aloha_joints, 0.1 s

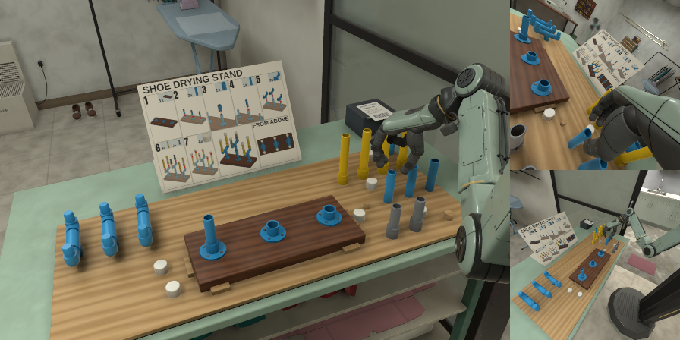R joints 42 14 105 37 -98 -53, 537 -234 126, 7 2 -100, 92 39 7, 36, tips 19 28 149, 31 83 150, 8 84 150, -13 48 80. Torso joints 719. Base. Camera -80 436 695, 75 -37 -55, -47 -88 -6
[0.736, 0.252, 1.839, 0.642, -1.704, -0.924, 0.31, 0.019, 0.028, 0.149, 0.031, 0.083, 0.150, 0.008, 0.084, 0.150, -0.013, 0.048, 0.080, 0.719, 0.000, 0.000, 0.000]

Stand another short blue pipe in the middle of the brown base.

[0.738, 0.237, 1.797, 0.645, -1.664, -0.953, 0.22, 0.019, 0.035, 0.149, 0.031, 0.077, 0.150, 0.008, 0.076, 0.150, -0.013, 0.048, 0.079, 0.719, 0.000, 0.000, 0.000]
